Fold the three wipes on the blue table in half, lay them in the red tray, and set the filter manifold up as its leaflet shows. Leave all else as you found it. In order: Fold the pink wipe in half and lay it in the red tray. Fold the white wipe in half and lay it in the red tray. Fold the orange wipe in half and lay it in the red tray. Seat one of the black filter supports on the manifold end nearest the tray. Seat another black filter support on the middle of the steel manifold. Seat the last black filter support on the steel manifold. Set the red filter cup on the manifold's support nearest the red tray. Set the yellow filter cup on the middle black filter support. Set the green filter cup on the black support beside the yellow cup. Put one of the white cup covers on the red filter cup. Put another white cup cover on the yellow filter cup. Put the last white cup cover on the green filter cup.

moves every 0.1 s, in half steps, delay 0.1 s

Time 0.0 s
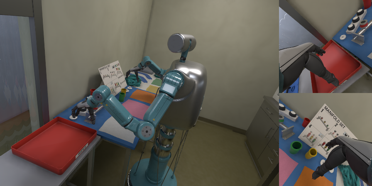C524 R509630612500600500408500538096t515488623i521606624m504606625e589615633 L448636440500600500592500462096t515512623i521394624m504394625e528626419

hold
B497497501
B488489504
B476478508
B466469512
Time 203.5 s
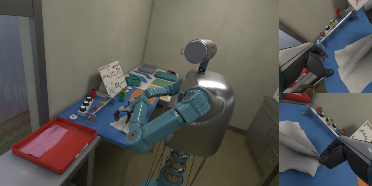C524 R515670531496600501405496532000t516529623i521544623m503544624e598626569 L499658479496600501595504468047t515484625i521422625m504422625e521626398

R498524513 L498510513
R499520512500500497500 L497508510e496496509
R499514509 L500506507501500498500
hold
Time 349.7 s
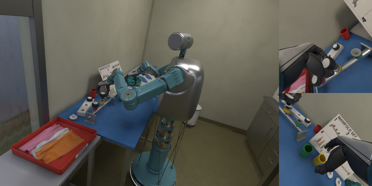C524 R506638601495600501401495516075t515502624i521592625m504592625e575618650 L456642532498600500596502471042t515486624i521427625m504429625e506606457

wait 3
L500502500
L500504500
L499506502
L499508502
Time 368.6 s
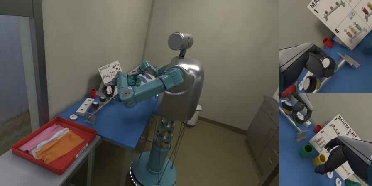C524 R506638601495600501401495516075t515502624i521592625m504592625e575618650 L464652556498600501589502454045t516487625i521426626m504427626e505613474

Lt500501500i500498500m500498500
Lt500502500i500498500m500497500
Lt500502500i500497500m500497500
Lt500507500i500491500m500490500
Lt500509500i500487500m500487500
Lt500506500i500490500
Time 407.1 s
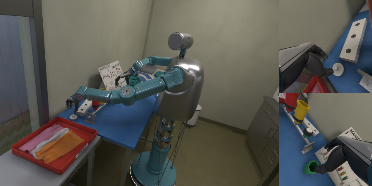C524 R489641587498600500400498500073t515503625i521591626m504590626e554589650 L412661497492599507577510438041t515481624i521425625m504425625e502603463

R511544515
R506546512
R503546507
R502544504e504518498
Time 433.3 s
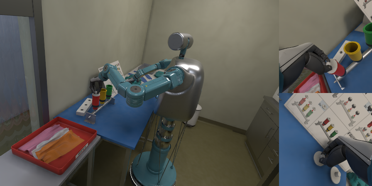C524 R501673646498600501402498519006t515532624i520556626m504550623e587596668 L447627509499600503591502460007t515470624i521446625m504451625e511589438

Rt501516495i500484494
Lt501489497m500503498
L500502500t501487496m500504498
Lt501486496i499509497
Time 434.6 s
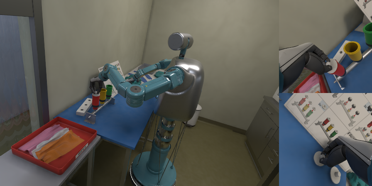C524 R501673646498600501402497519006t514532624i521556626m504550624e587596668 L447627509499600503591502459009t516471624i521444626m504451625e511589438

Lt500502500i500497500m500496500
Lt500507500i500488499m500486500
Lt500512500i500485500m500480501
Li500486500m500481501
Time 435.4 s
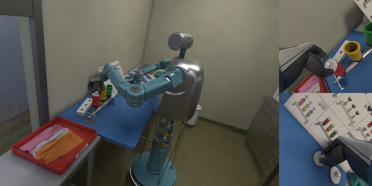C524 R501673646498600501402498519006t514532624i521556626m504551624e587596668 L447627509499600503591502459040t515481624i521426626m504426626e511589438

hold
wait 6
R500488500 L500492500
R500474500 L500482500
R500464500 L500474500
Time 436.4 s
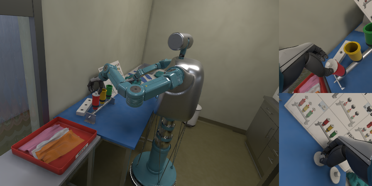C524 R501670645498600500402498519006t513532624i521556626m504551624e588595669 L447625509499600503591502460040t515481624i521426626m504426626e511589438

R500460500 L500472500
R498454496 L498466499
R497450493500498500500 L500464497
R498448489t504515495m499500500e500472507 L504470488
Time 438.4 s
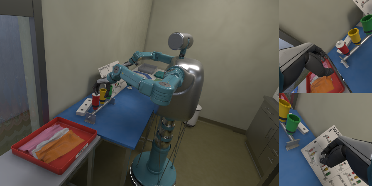C524 R484621603497600500400497497006t514532624i521556626m503551624e560577658 L463615477494600503591507460040t515481624i521426626m504426626e540569415

R470474422499488502500 L511506481
R468480421499490502500 L507504490
R468486421500490500500e449490444
R469492424500490500500e455488446
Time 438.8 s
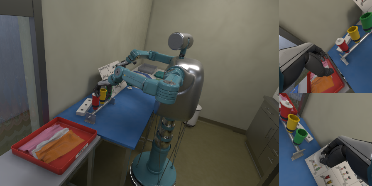C524 R478617586497600500401497489006t514532624i521556626m503551624e549575647 L464616475494600503591507460040t515481624i521426626m504426626e543567414

R469496426499488502500
R469500426499488502500
R472500426499488502500
R471500427502490501500
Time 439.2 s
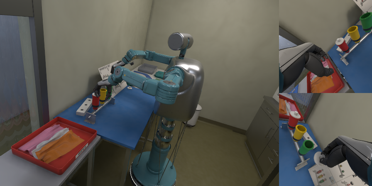C524 R470616569497600499402496480006t514532624i521556626m503551624e540575635 L464616475494600503591507460040t515481624i521426626m504426626e543567414

R472500429502490501500
R473498431499490502500t505514496i499484493m501500500
R473498434499490502500e480494442
R474500437499490502500
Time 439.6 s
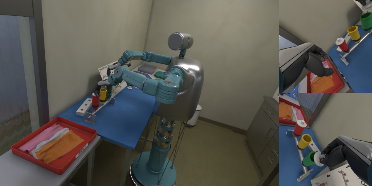C524 R464616554496600499404496473007t514532624i521555626m504551624e535574621 L464616475494600503591507460040t515481624i521426626m504426626e543567414

R475500438499490502500
R477500442499492502500
R477500447500492500500
R478504448500492500500
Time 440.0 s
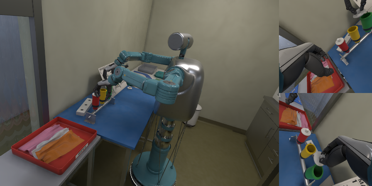C524 R460616544496600499405496468007t515531624i521555626m504551624e532574608 L464616475494600503591507460040t515481624i521426626m504426626e543567414

R480506449
R483510458500496503500
R486514468500496503500
R490522480
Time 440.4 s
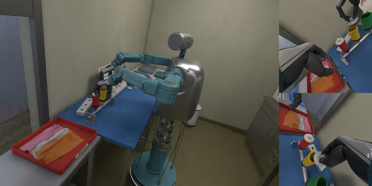C524 R456618535496600499407496464007t515531624i521555626m504551624e531575597 L464616475494600503591507460040t515481624i521426626m504426626e543567414

R494526488
R496518495
hold
R500500500
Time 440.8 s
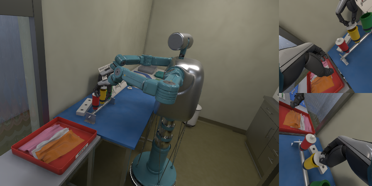C524 R456622533495600499407495464007t515531624i521555626m504551624e532577594 L464616475494600503591507460040t515481624i521426626m504426626e543567414

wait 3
R500502500
R500504500498500499500
R500504500497500500500
R500504500
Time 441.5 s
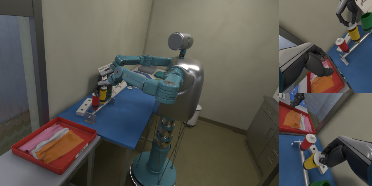C524 R456623533496600498407495464007t515531624i521555626m504551624e532578595 L464616475494600503591507460040t515481624i521426626m504426626e543567414

R500504500
R500504500497500500500
R500506500
R500506500
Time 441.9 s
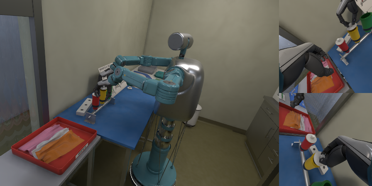C524 R455624533495600496407494464007t515531624i521555626m504551624e532579596 L464616475494600503591507460040t515481624i521426626m504426626e543567414

R501508498t503515496
R501508498
R500508500
R500506500
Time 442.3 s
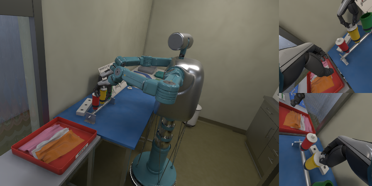C524 R456625533495600496407494464007t514531624i520555626m504551624e532580596 L464616475494600503591507460040t515481624i521426626m504426626e543567414

R500506500
R500506500
R500506500
R500506500
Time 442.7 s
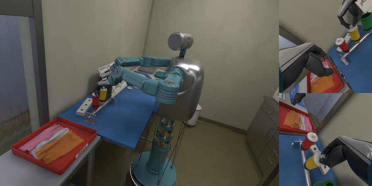C524 R456627533495600496407494464007t514531624i520555626m504551624e532580595 L464616475494600503591507460040t515481624i521426626m504426626e543567414

R500506500
hold
R500502500
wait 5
Rt502508498i500492497
Rt500499500i500499500
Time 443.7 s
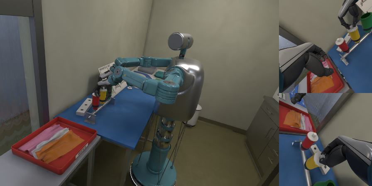C524 R456627533495600496407494464007t514531624i521555626m504551624e532581595 L464616475494600503591507459040t515481624i521426626m504426626e543567414

Ri500501500m500501500
Rt500498500i499501500m500502500
R500502500t500498500i499502499m500503500
Rt500497500i500503500m500504500
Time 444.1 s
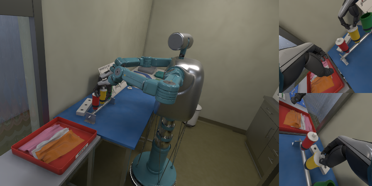C524 R456627533495600496407494464011t514529625i520557626m504553624e532581595 L464616475494600503591507459040t515481624i521426626m504426626e543567414

Rt501493500i500512499m500513501
Rt501489499i501515499m500518501
Rt501489500i501515499m500518501
Rt501494500
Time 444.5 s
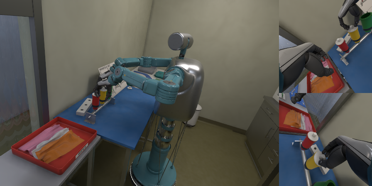C524 R456628533495600496407494464032t515521624i521569625m504567625e532581595 L464616475494600503591507459040t515481624i521426626m504426626e543567414

Rt500499500i500504500
hold
hold
Rt500501500
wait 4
R500486500e499486502
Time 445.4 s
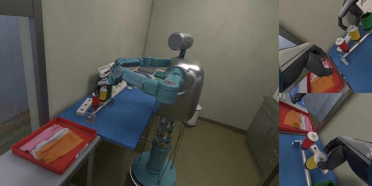C524 R456627533495600496407494464042t515518624i521575625m504575625e532581595 L464616475494600503591507459040t515481624i521426626m504426626e543567414

R500472500e498478503
R500458503
R504456505
R507462515500502500500
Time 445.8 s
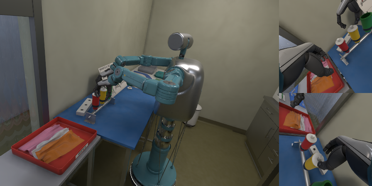C524 R456621533495600496407494464042t515518624i521575625m504575625e531576597 L464616475494600503591507460040t515481624i521426626m504426626e543567414

R511476525501506498500
R517482544503508500500
R523488558503508500500
R528492567501508498500
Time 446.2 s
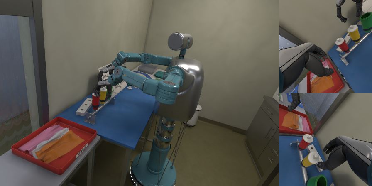C524 R459616540495600498405494468042t515518624i521575625m504575625e532574607 L464616475494600503591507459040t515481624i521426626m504426626e543567414

R532496572502510497500e513492575
R531500574502510497500e517492573
R529502573501510498500e521496571
R530506575501512498500
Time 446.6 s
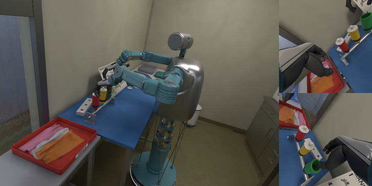C524 R466615557496600499403495475042t515518624i521575625m504575625e535573622 L464616475494600503591507459040t515481624i521426626m504426626e543567414

R531508576501512498500
R532510579501512498500
R532510579498512499500
R532512582498512499500
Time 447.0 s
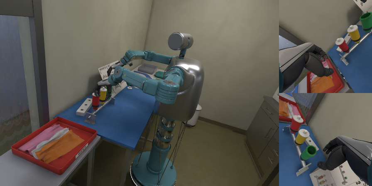C524 R472617571496600500402496483042t515518624i521575625m504575625e542575637 L464616475494600503591507459040t515481624i521426626m504426626e543567414

R533514585501512498500e544502566
R533516585501512498500e546500563
R533516585501512498500
R533516585501512498500
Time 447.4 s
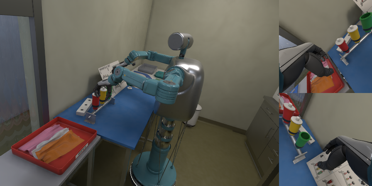C524 R479620589496600500400496492042t515518624i521575625m504575625e552576651 L464616475494600503591507459040t515481624i521426626m504426626e543567414

R533518585501512498500
R534522586498512499500
R534524586498512499500e564504548
R533526585501512498500
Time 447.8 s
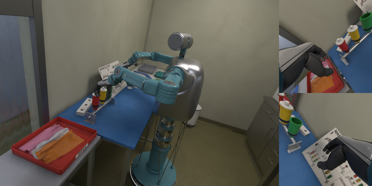C524 R486624607496600500400496501042t515518624i521575625m504575625e565578661 L464616475494600503591507459040t515481624i521426626m504426626e543567414

R531526584501512498500
R531530584501512498500
R531532584500512500500
R532534579500510500500
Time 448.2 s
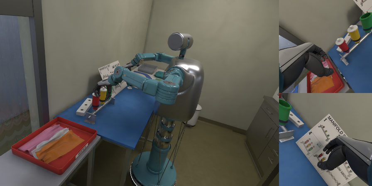C524 R493630625497600500400497509042t515518624i521575625m504575625e578580668 L464616475494600503591507459040t515481624i521426626m504426626e543567414

R529534577500510500500
R527534573501510498500
R526536570501512498500e545500513
R526536567500510500500e540498509
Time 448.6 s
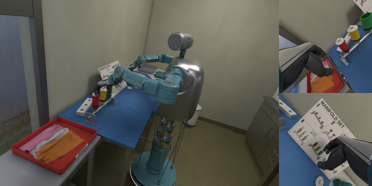C524 R499637640497600500401497517042t515518624i521575625m504575625e589582672 L464616475494600503591507459040t515481624i521426626m504426626e543567414

R524536566500510500500
R524538563500508500500
R522538562500508500500
R521540557500508500500
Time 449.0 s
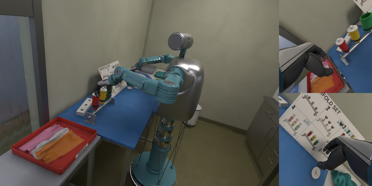C524 R504645654498600501403498523042t515518624i521575625m504575625e597582673 L464616475494600503591507459040t515481624i521426626m504426626e543567414

R518542550500508500500
R515542538500506500500
R510542527500504500500
R506542519
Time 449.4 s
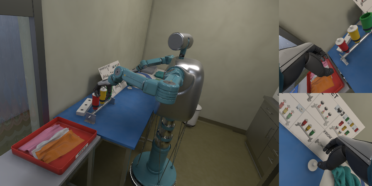C524 R507654664498600500404498528042t515518624i521575625m504575625e600584673 L464616475494600503591507459040t515481624i521426626m504426626e543567414

R505542513500502500500
R504542508
R501536506
R500522503
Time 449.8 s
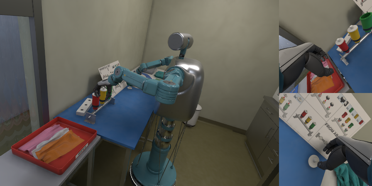C524 R508662666498600500404498529042t515518624i521575625m504575625e599588673 L464616475494600503591507459040t515481624i521426626m504426626e543567414

hold
hold
hold
hold
R498504499
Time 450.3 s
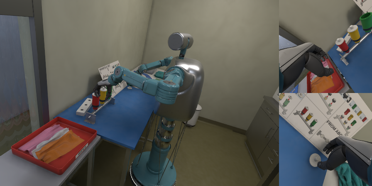C524 R508664667498600500404498529042t515518624i521575625m504575625e599588673 L464616475494600503591507459040t515481624i521426626m504426626e543567414

R498508499
R498512499
R497514498
R497516498
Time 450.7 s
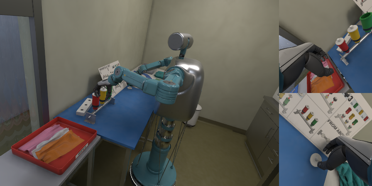C524 R508666666498600500404498529042t515518624i521575625m504575625e598589672 L464616475494600503591507459040t515481624i521426626m504426626e543567414

R498516499
R500518500
R502518501
R500516500
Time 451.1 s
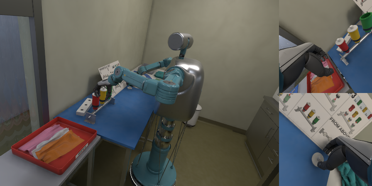C524 R508670666498600500404498529042t515518624i521575625m504575625e597591672 L464616475494600503591507459040t515481624i521426626m504426626e543567414

R500514500e491500499
R500514500
R500510500
hold
